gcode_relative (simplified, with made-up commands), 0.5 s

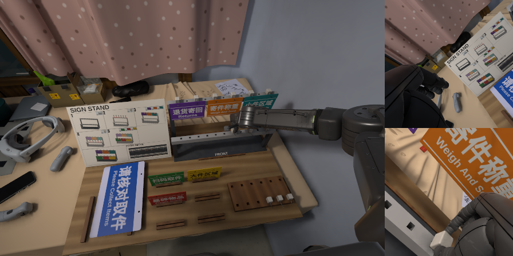R 600 -266 211, 0 -10 -100, 100 0 0, 6, tips 13 27 104, 13 55 105, 5 38 53, -9 35 47, -18 35 43. L 266 385 582, 0 0 -100, -100 0 0, 81, tips 13 10 103, 18 -89 104, 3 -90 105, -11 -90 102, -24 -88 86. Base. Head -8 50. Camera 128 -10 820, 64 -9 -77, -14 -99 0

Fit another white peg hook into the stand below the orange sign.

T1 G91 G1 X0.1 Y0.8 Z-6.1 A0.0 B0.0 C0.0 S8.8
T1 M100 (thumb) -1.0 -13.9 3.9
T1 M100 (index) -2.0 12.9 3.9
